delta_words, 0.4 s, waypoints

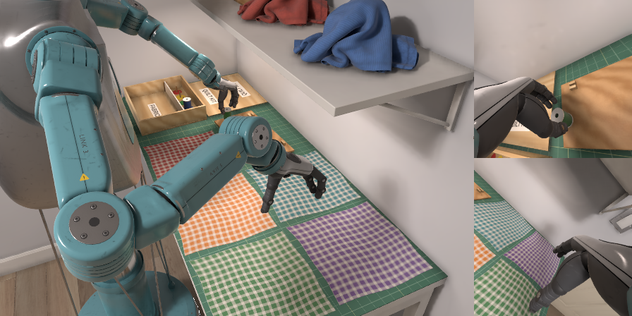R 88 557 607, 0 100 0, 91 0 41, 96, tips 15 -12 123, 21 106 124, 4 106 125. L -62 730 1307, 0 100 0, -60 0 -80, 44, tips 15 -17 124, 21 -76 125, 4 -76 125. Base. Camera 1587, -2 59 80, 100 4 0

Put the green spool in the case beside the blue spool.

R right 0 L left 1 down 11 tipaway 0 open 1t500500500i500500500m500500500 B500499500
